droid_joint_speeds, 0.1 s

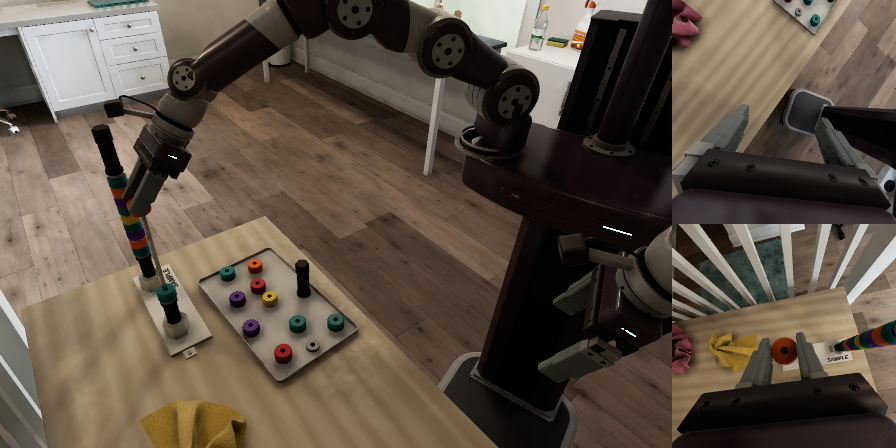R joints 43 56 -2 66 33 29 130, 582 -594 343, 59 -19 -79, -31 -95 0, 35. L joints -6 31 -3 117 37 42 77, 420 60 327, -5 -40 -92, -98 -16 12, 94. Torso joints 811. Base. Camera 873 60 763, -63 -49 -60, -61 79 0

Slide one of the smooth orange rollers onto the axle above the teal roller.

[0.00, 0.03, 0.01, -0.02, 0.03, -0.02, -0.03, 1.00, 0.00, 0.00, 0.00, 0.00, 0.00, 0.00, 0.00, 0.00, 0.000, 0.000, 0.000, 0.00]
